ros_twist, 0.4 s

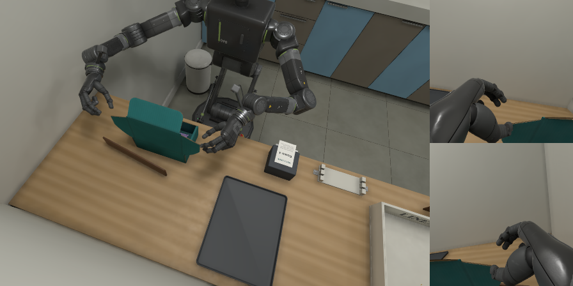R 714 -274 1083, 35 77 -53, 93 -23 29, 38, tips 15 21 124, 24 73 125, 6 74 125, -10 41 66, -21 39 60. L 681 123 1085, 47 -70 -53, -88 -37 -29, 38, tips 15 -20 124, 24 -73 125, 6 -74 125, -10 -40 66, -22 -39 59. Base. Camera 1041 267 1772, -47 -14 -87, -39 92 7

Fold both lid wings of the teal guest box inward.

right_twist: {linear: {x: -0.003, y: 0.016, z: -0.011}, angular: {x: 0.00, y: 0.02, z: -0.02}}
right_gripper: {position: 0.030}
right_thumb: {thumb_x: 0.000, thumb_y: 0.010, thumb_z: 0.000}
right_index: {index_x: 0.000, index_y: -0.012, index_z: 0.000}
right_middle: {middle_x: 0.000, middle_y: -0.012, middle_z: 0.000}
right_ring: {ring_x: 0.000, ring_y: 0.000, ring_z: 0.000}
right_little: {little_x: 0.000, little_y: 0.000, little_z: 0.000}
left_twist: {linear: {x: -0.001, y: -0.014, z: -0.013}, angular: {x: -0.03, y: 0.02, z: 0.03}}
left_gripper: {position: 0.029}
left_thumb: {thumb_x: 0.000, thumb_y: -0.013, thumb_z: 0.000}
left_index: {index_x: 0.000, index_y: 0.012, index_z: 0.000}
left_middle: {middle_x: 0.000, middle_y: 0.011, middle_z: 0.000}
left_ring: {ring_x: 0.000, ring_y: 0.000, ring_z: 0.000}
left_little: {little_x: 0.000, little_y: 0.000, little_z: 0.000}
cmd_vel: {linear: {x: 0.000, y: 0.000}, angular: {z: 0.000}}
